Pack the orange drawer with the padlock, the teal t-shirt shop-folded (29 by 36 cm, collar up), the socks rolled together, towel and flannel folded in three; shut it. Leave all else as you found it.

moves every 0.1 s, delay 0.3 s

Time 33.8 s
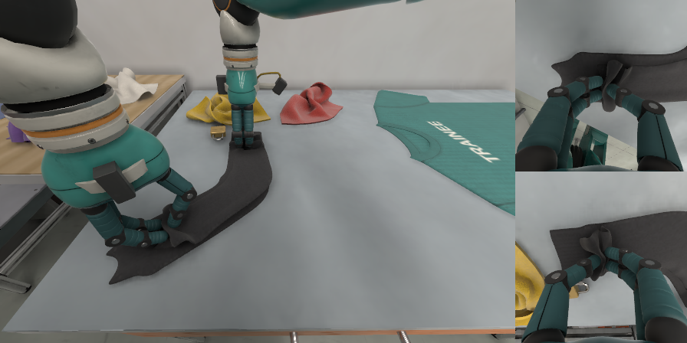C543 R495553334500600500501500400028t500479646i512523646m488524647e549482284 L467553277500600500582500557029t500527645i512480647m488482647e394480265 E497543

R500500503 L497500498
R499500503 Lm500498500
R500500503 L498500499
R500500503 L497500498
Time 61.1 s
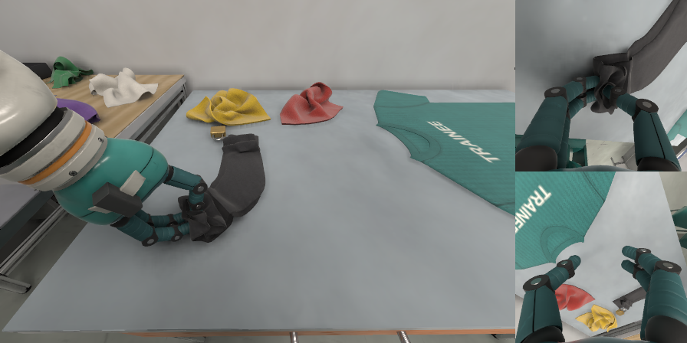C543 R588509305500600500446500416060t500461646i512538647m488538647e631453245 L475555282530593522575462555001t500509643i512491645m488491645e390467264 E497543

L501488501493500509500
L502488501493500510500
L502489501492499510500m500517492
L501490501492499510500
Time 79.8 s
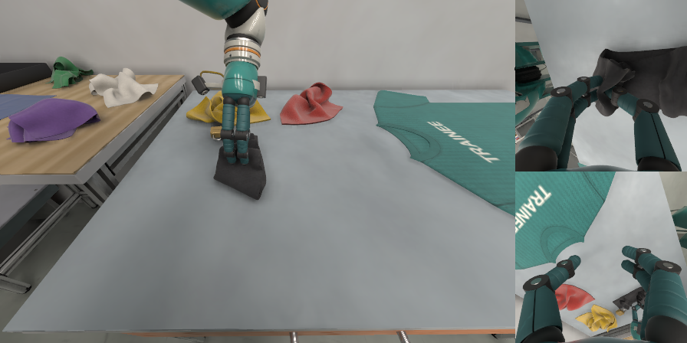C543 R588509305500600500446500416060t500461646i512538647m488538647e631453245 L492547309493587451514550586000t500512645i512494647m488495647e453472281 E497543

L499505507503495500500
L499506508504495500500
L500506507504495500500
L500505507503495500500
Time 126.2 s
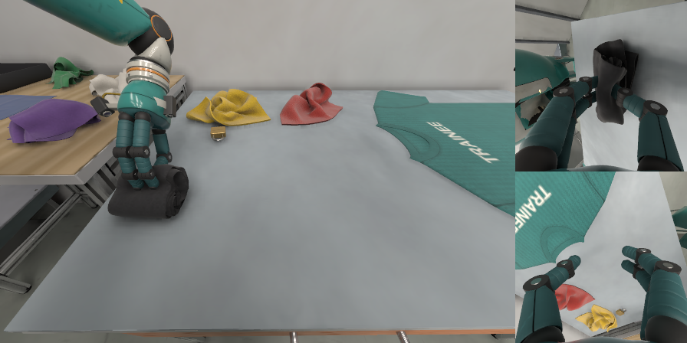C543 R588510305500600500446500416060t500461646i512538647m488538647e631453245 L456548296499571429500571571005t500519643i512497647m488497646e425467281 E497543

hold
hold
hold
hold
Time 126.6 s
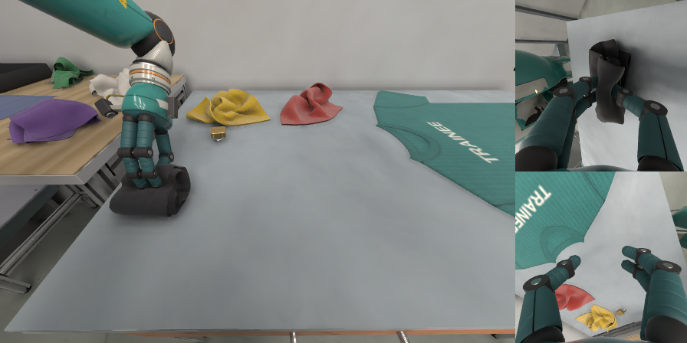C543 R588510305500600500446500416060t500461646i512538647m488538647e631453245 L456549296499571430500570571005t500519643i512496647m488497646e426468281 E497543

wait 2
L500499501t500480492i500519489m500517491
Lt500490497i500504495m500502496
L500499502t500504501i500484499m500483500
L500499502t500510502i500481499m500480500
L501499501t500512503i500477500m500476501
L501498501t500511502i500482500m500484500
Lt500504501i500492500m500493500
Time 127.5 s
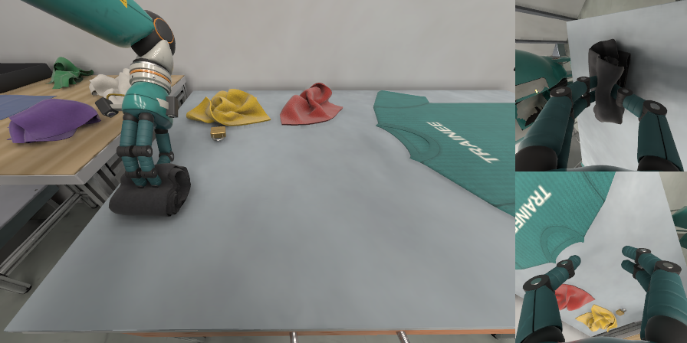C543 R588510305500600500446500416060t500461646i512538647m488538647e631453245 L456548297499571430500570571014t500520643i512489646m488489646e426468281 E497543

L500499501t500500499i500499500
L500499502t500498499i500502500m500501500
L500498502t500498500
L500498501i500501500
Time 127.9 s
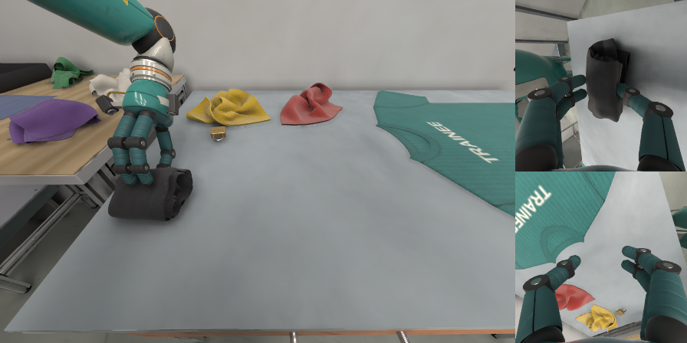C543 R588510305500600500446500416060t500461646i512538647m488538647e631453245 L456548298499571430500570571043t500531646i512470646m488471646e427468281 E497543

hold
L500499501
hold
L500500500
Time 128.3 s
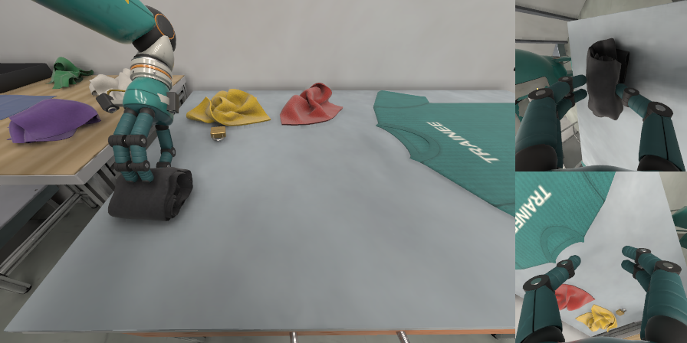C543 R588510305500600500446500416060t500461646i512538647m488538647e631453245 L456547298499571430500570571040t500529646i512472646m488472646e427468281 E497543

hold
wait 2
L500496502502500500500t500505500i500496500m500496500
L500492504504500500500t500513500i500488500m500488500
L501488506507500500500t500513500i500488500m500488500
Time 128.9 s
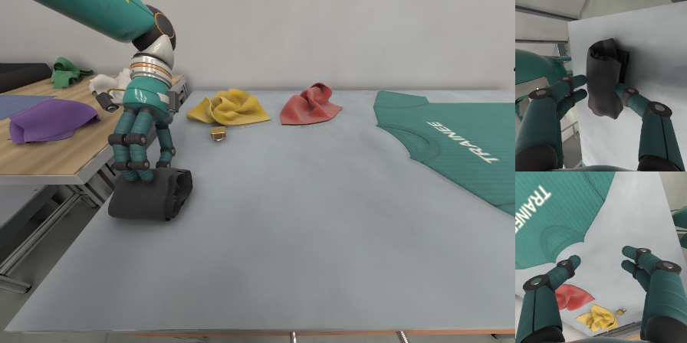C543 R588510305500600500446500416060t500461646i512538647m488538647e631453245 L456547298499571430500570571040t500529646i512472646m488472646e427468281 E497543

L501486507509500500500
L502484506511500499500
L502484503511501499500i500498500
L502485501510503499500
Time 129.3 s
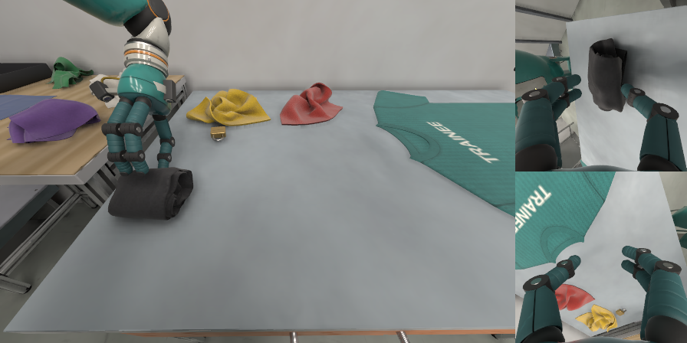C543 R588510305500600500446500416060t500461646i512538647m488538647e631453244 L456542301499578437500563578063t500541646i512461647m488461646e423461281 E497543

L503487499510505499500e491474495
L504487498510506499500
L504487498510506499500
L504488498510506498500
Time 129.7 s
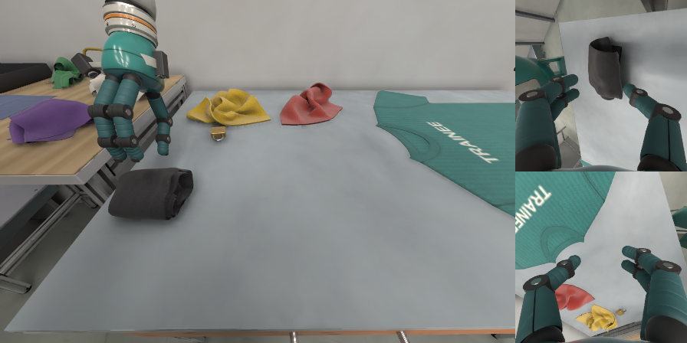C543 R588510305500600500446500416060t500461646i512538647m488538647e631453245 L458535302498588452506548588066t500542646i512459646m488460646e418449279 E497543

L505489498510506498500
L506490497510506498500
L507491496510505499500
L507492495510505499500
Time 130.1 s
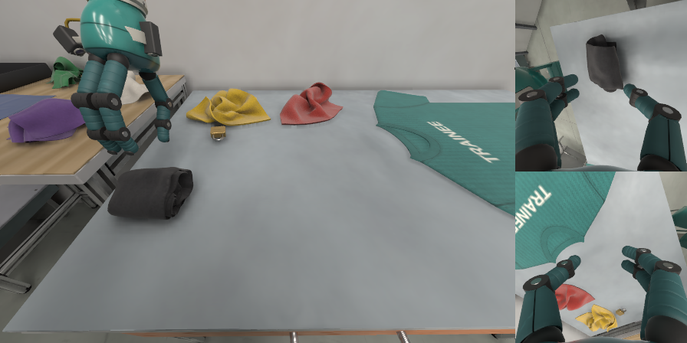C543 R588509305500600500446500416060t500461646i512538647m488538647e631453245 L459531301497594465515535592066t500542646i512459646m488460646e414440276 E497543

L508492494509506498500
L507494494509506498500
L507495494508505499500
L506497494506503499500
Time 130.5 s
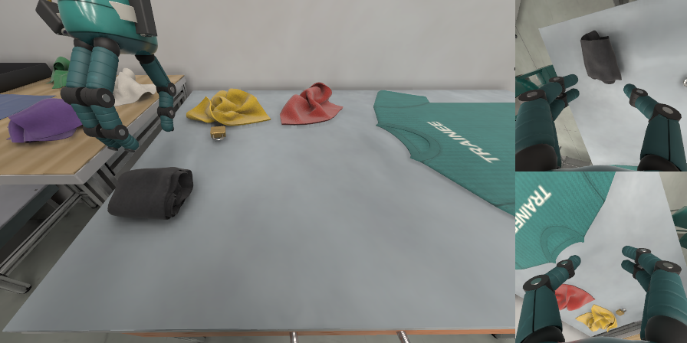C543 R588509305500600500446500416060t500461646i512538647m488538647e631453245 L463527299497598481525519595066t500542646i512459646m488460646e412433272 E497543

L505498496505502499500
hold
hold
hold
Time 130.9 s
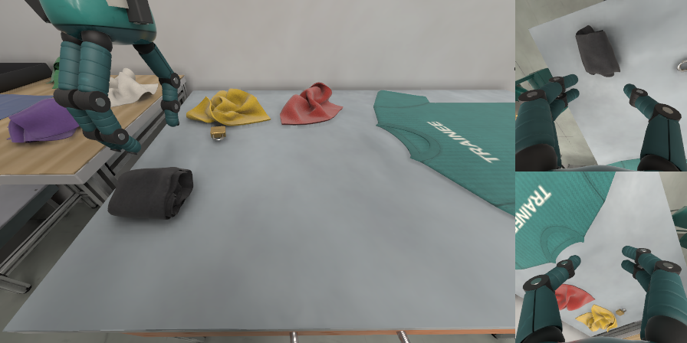C543 R588509305500600500446500416060t500461646i512538647m488538647e631453245 L465526298497599490529510595066t500542646i512459646m488460646e411429271 E497543

E492498
E468494
L500500499 E435487
E404481
L500500500 E384477
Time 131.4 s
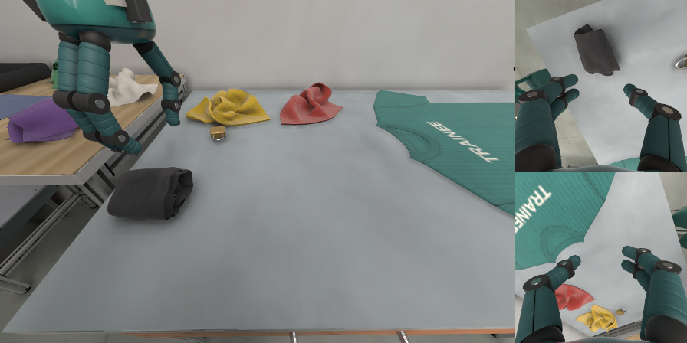C543 R586509306500600500447500415060t500461646i512538647m488538647e631453247 L464526297498600490528510596066t500542646i512459646m488460646e410429269 E496543

E381476
E396479
E426485
hold
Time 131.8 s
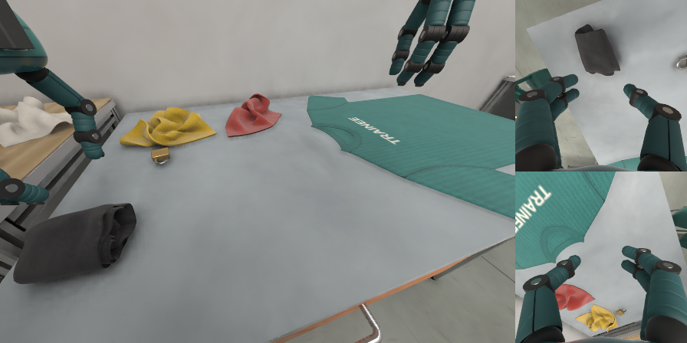C537 R540512336500600500492500400060t500461646i512538647m488538647e607456303 L435528271502600490481510598066t500542646i512459646m488460646e400431222 E469537

hold
hold
hold
hold
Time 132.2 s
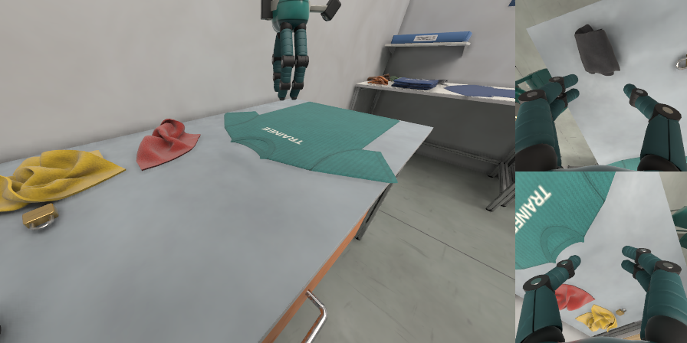C535 R512513342500600500516500401060t500461646i512538647m488538647e584457326 L426529254505600491458510590066t500542646i512459646m488460646e404433197 E455535

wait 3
B500498500
B500496500
B500494500
B500492500
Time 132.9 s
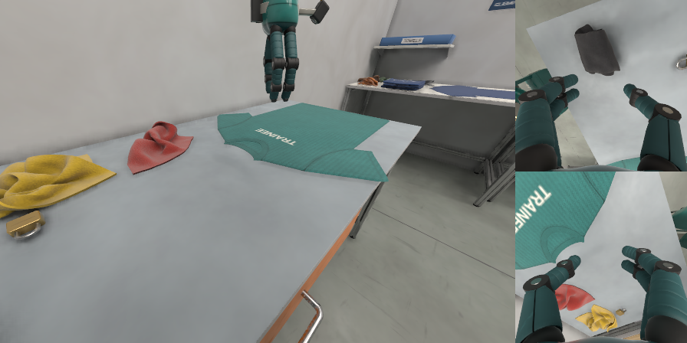C534 R510513342500600500517500402060t500461646i512538647m488538647e583457327 L426530253505600491457510590066t500542646i512459646m488460646e404433196 E454534

B500490499
B500488499
B500487499
B501485500
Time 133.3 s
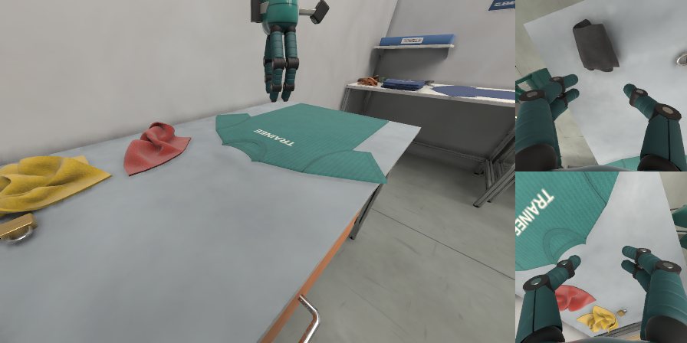C534 R510513342500600500517500402060t500461646i512538647m488538647e583457327 L426530253505600491457510590066t500542646i512459646m488460646e404433196 E454534

B501483500
B500481499
B500479499
B500477499
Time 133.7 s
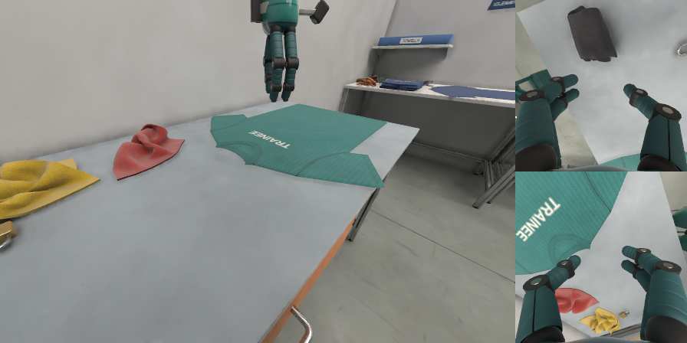C534 R510513342500600500517500402060t500461646i512538647m488538647e582457327 L426530253505600491457510590066t500542646i512459646m488460646e403433195 E454534

B500476499
B501475499
B501473499
B501471499
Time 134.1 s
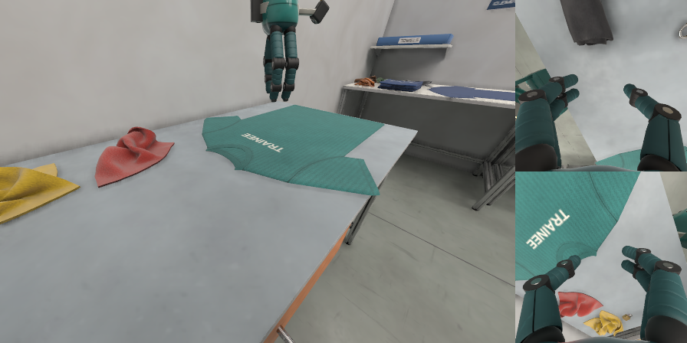C534 R510513342500600500517500402060t500461646i512538647m488538647e583457327 L426529253505600491457510590066t500542646i512459646m488460646e404433196 E454534

B500470499
B500469499
B500468499
B501467499
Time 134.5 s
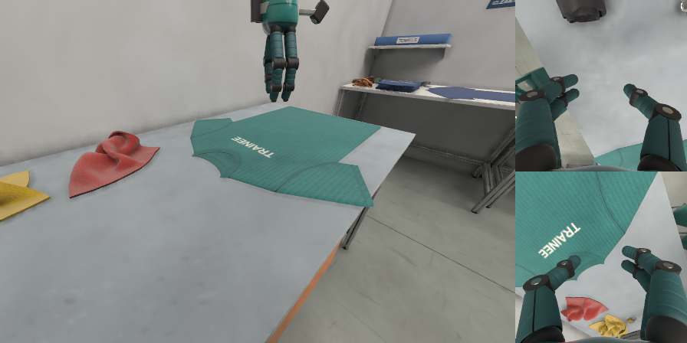C534 R510513342500600500517500402060t500461646i512538647m488538647e583457327 L426529253505600491457510590066t500542646i512459646m488460646e404433196 E454534

B501465498
B501464498
B500463499
B500463499
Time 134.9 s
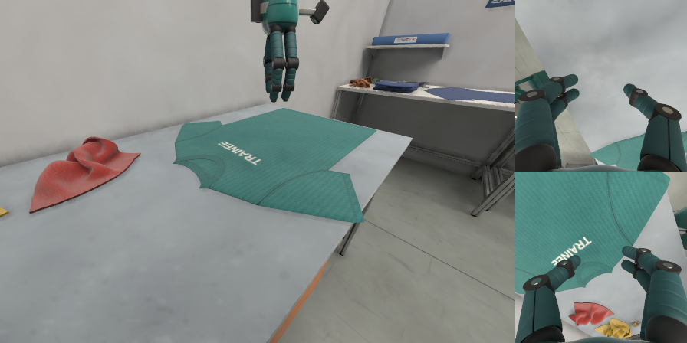C534 R510513342500600500517500402060t500461646i512538647m488538647e583457327 L426530253505600491457510590066t500542646i512459646m488460646e404433196 E454534

B501462498
B501461498
B501461499
B501461499
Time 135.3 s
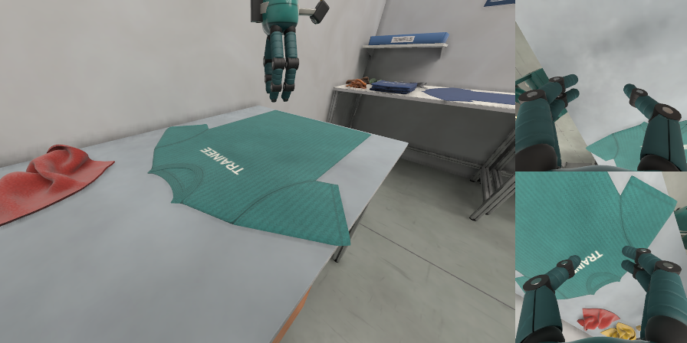C534 R510513342500600500517500402060t500461646i512538647m488538647e583457328 L426529253505600491457510590066t500542646i512459646m488460646e404433196 E454534

B500460498
B500460498
B501460499
B501460499
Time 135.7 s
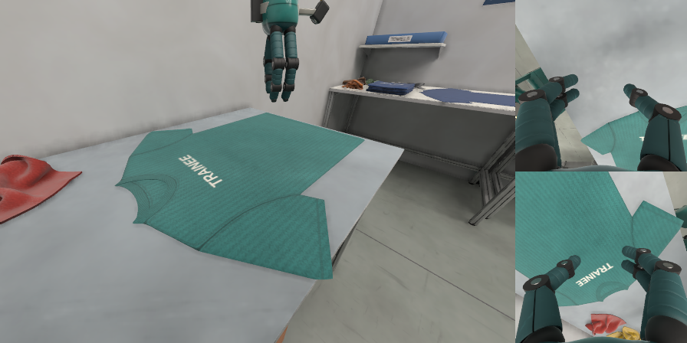C534 R510513342500600500517500402060t500461646i512538647m488538647e583457327 L426530253505600491457510590066t500542646i512459646m488460646e404433196 E454534

B501460498
B500460498
B500460498
B501461499
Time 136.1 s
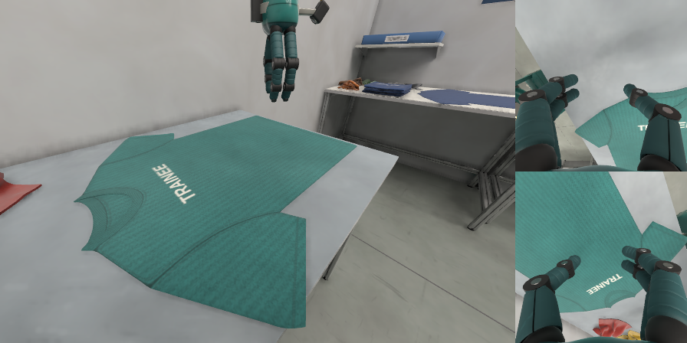C534 R510513342500600500517500402060t500461646i512538647m488538647e583457327 L426530253505599491457510590066t500542646i512459646m488460646e404433196 E454534

B501461499
B501462499
B501462498
B500463498
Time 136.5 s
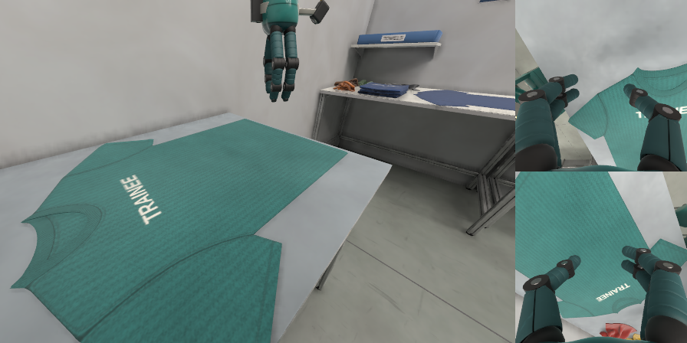C534 R510513342500600500517500402060t500461646i512538647m488538647e582457326 L426530253505600491457510590066t500542646i512459646m488460646e403433194 E454534

B500464498
B501465499
B501466499
B500467499
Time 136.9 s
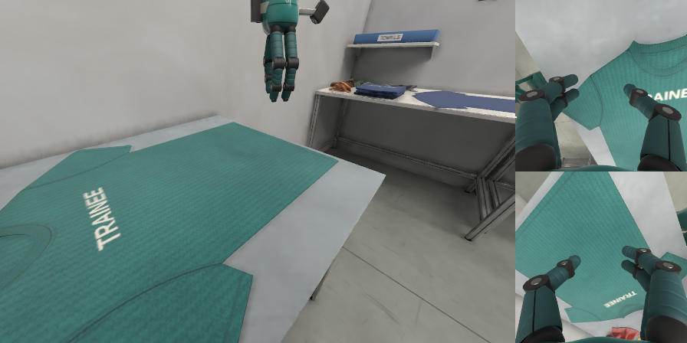C534 R510513342500600500517500402060t500461646i512538647m488538647e583457327 L426529253505600491457510590066t500542646i512459646m488460646e404433196 E454534

B500468499
B501470499
B501471499
B500472499
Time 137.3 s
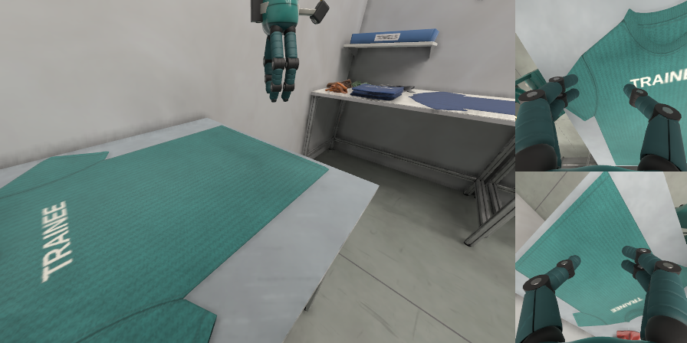C534 R510513342500600500517500402060t500461646i512538647m488538647e582457326 L426529253505600491457510590066t500542646i512459646m488460646e403433195 E454534

B500474499
B500475499
B501477499
B501479499
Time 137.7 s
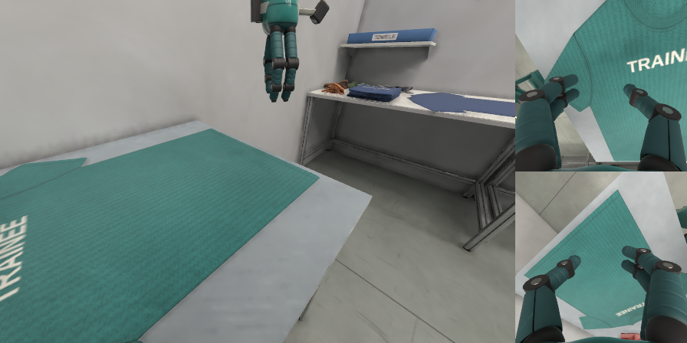C534 R510513342500600500517500402060t500461646i512538647m488538647e583457327 L426529253505599491457510590066t500542646i512459646m488460646e404433196 E454534

B500480499
B500482499
B500484499
B500485499
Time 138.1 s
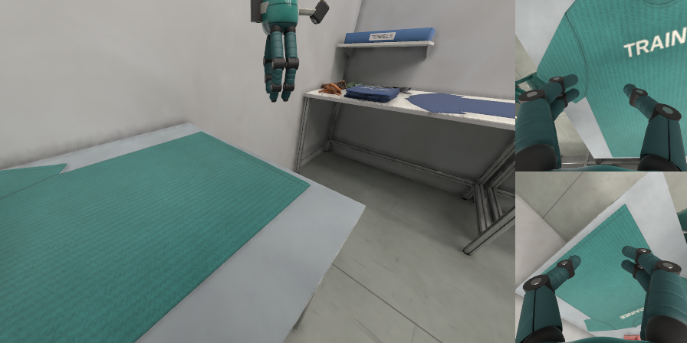C534 R510513342500600500517500402060t500461646i512538647m488538647e583457327 L426530253505599491457510590066t500542646i512459646m488460646e404433196 E454534

B500487500
B501489500
B501492500
B500494500
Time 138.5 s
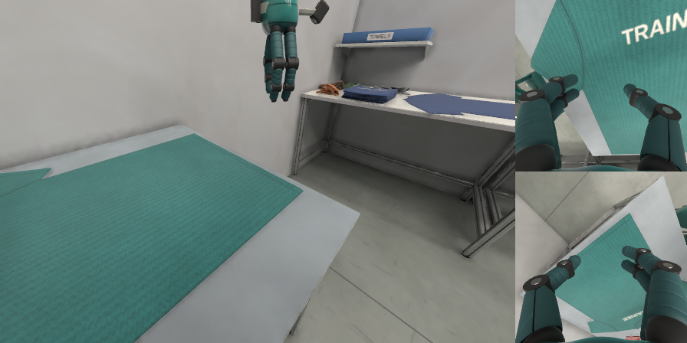C534 R510513342500600500517500402060t500461646i512538647m488538647e583457327 L426529253505600491457510590066t500542646i512459646m488460646e404433196 E454534

B500495500
hold
hold
hold
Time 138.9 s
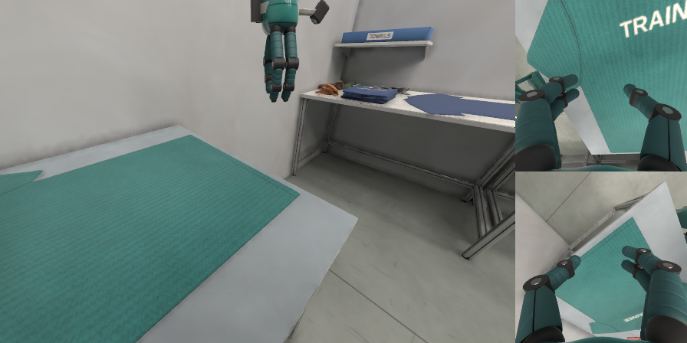C534 R510513342500600500517500402060t500461646i512538647m488538647e583457327 L426530253505600491457510590066t500542646i512459646m488460646e404433196 E454534

hold
hold
hold
E504500
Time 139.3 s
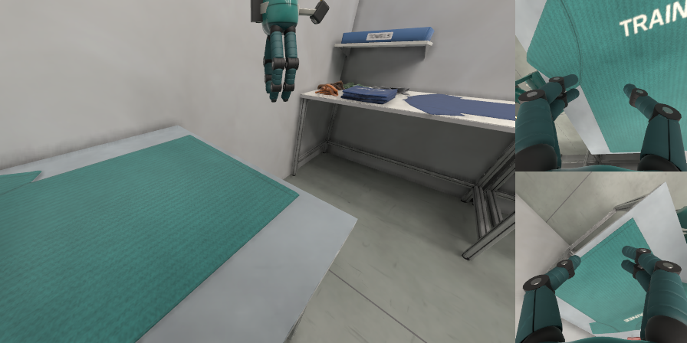C534 R510513342500600500517500402060t500461646i512538647m488538647e583457327 L426530253505600491457510590066t500542646i512459646m488460646e404433196 E454534

E523503
E554507
E588511
E613514
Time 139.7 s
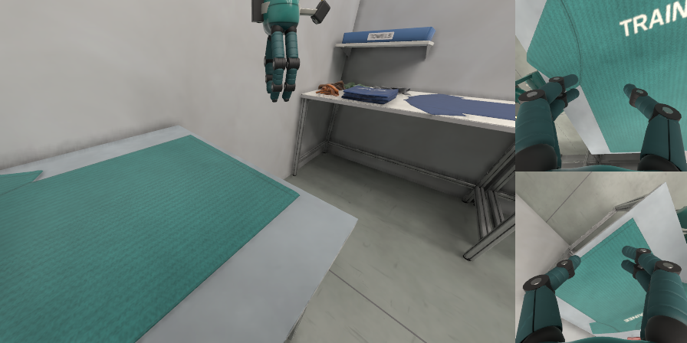C535 R516513341500600500512500401060t500461646i512538647m488538647e588457323 L427529257504600491461510592066t500542646i512459646m488460646e403433201 E457535

E624515
E618515
E595512
E560508
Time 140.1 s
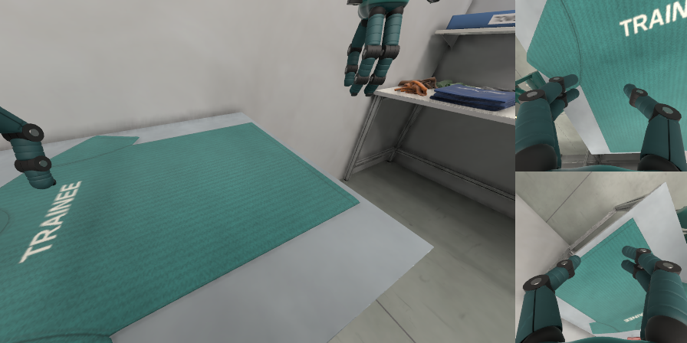C538 R561512325500600500472500404060t500461646i512538647m488538647e620455280 L446528283500600490501510600066t500542646i512459646m488460646e402431242 E480538

hold
hold
hold
hold
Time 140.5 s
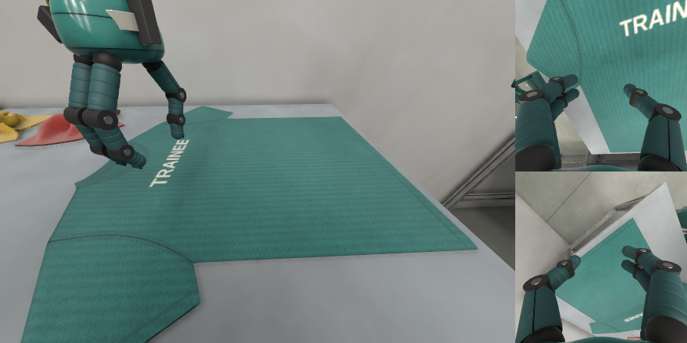C540 R591511301500600500442500418060t500461646i512538647m488538647e632454239 L468527298497600490533510594066t500542646i512459646m488460646e413430273 E499540

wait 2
R499500502500503500500t500504500i500497500m500496500 L498499502t500497500i500503500m500503500
R498499504500506500500t500505500i500495500m500495500 L495498504500499500500t500488500i500512500m500511500
R497499507500510500500t500505500m500495500 L492496506501498500500t500493499i500505500m500505500
R496499509500513500500t500505500i500495500m500495500 L490495507501498500500t500498500
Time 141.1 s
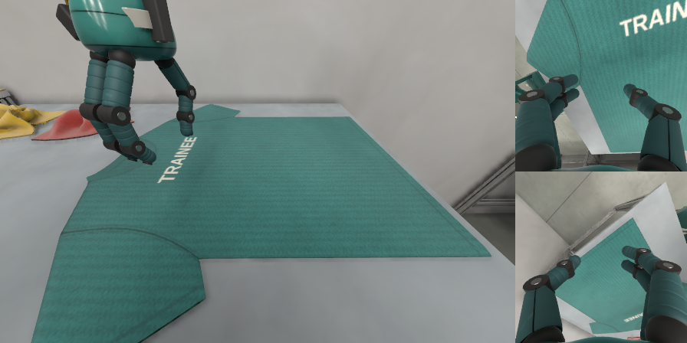C540 R592511300500600500441500419060t500461646i512538647m488538647e632454238 L469527298497600491534510593066t500542646i512459646m488460646e413430274 E500540

R496499510500515500500t500501500i500499500m500499500 L489494509501498500500t500496500i500505500m500505500
R495499511500516500500t500508498i500494499m500494499 L488495510502497499500t500489498i500509499m500509499
R495499511500517500500t500503500i500497500m500497500 L488494510502497499500t500497500i500503500m500503500
R495499511500517500500t500509498i500494499m500493499 L488494510501497500500t500494499i500505499m500505499
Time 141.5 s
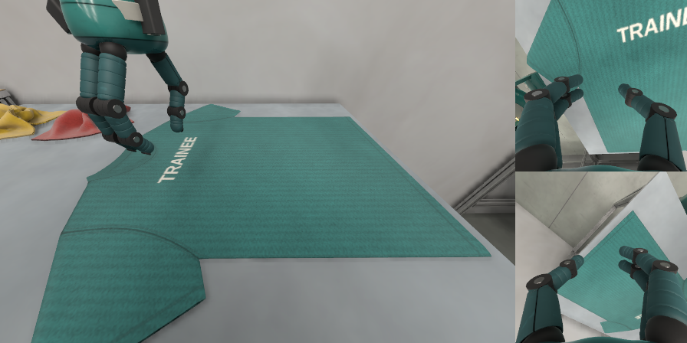C540 R590510303500600500429500430048t500467646i512533647m488532647e630456241 L465525301497600491532509594053t500535645i512465647m488466646e410430273 E500540

R495499511500517500500t500499500i500499500m500499500 L488494510501497500500t500502501i500499501m500499501
R495499511500517500500 L488495510501498500500
R495499511500517500500t500496501m500502500 L488495510502498500500
R495499510500517500500 L488495510502497500500
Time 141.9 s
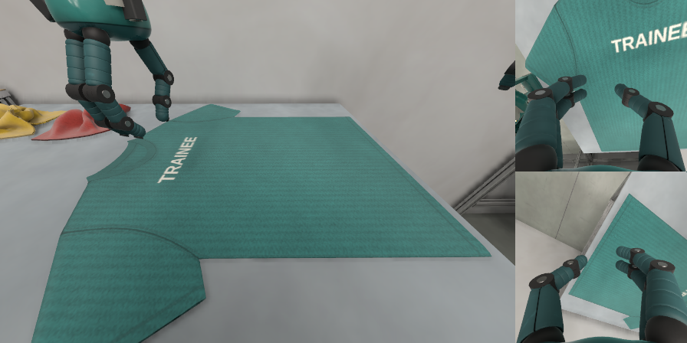C540 R588510308500600500411500454037t500474644i512528646m488527646e628457246 L459522306499600494527506596038t500528645i512472646m488472646e406429270 E500540

R495498510500516500500 L488494510501497500500t500501500
R496498511500516500500 L489495510501497500500
R495499511500517500500 L489495511502497500500
R495500511500517500500 L488495511502497500500
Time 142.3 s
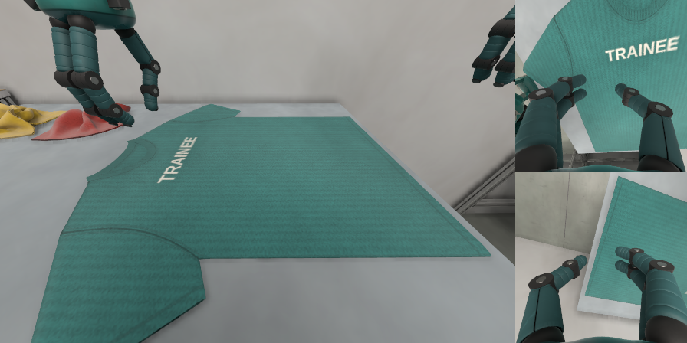C540 R586509312500600500403500475042t500470645i512528646m488529646e625458250 L455520310499600496524504597042t500529645i512471647m488470647e403429269 E500540

R495499511500516500500 L488495510
R495499510500516500500 L489496510501498499500
R495500510500517500500 L489496511501497499500
R496500510500517500500 L489495511501497500500
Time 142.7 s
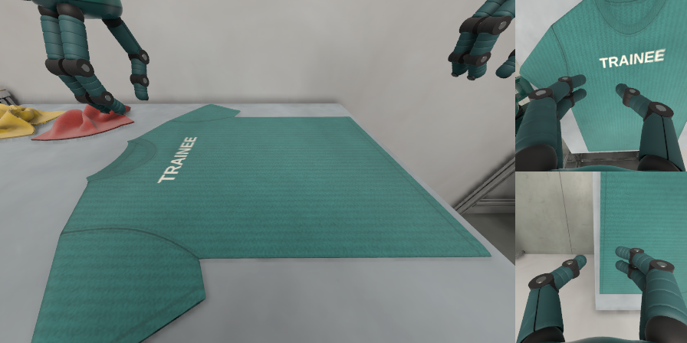C540 R584509318500600500400500503042t500470645i512528646m488529646e622459255 L449517316499600498520502598043t500530645i512471647m488470647e401429267 E500540

R496500511500517500500e492497508 L490495511502497500500
R495500511500517500500 L490496510
R495499510500516500500 L489496510501498500500
R495500510500516500500 L489497510500498500500
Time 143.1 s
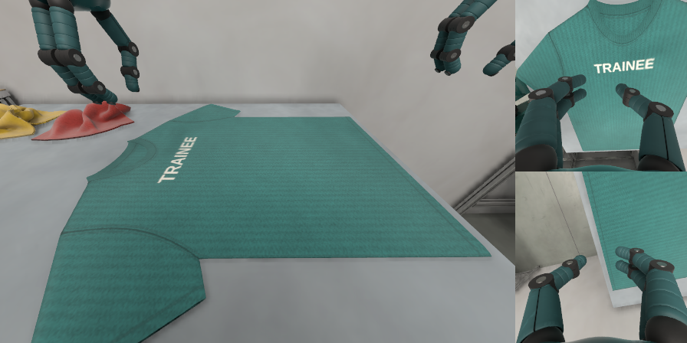C540 R582509322500600500403500526042t500470645i512528646m488529646e618459258 L445516320500600499516501599043t500530645i512471647m488470647e399430267 E500540

R495499510501517501500 L489496511501498500500
R495500510501517501500 L490496512501498500500
R496499510501517500500 L490496511501498500500
R496500510500516500500 L490497511501498500500
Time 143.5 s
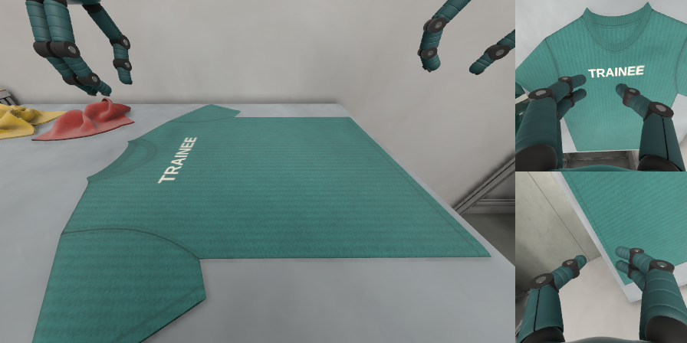C540 R580509327499600501415499552042t500470645i512528646m488529646e615459262 L439514325500600501512499599043t500530645i512471647m488470647e398430266 E500540

R495500510500516500500 L489497511501498500500
R495500510501517500500 L489497511500498500500
R496499510501517501500 L490496511500498500500
R495500510501517501500 L491497511501498500500
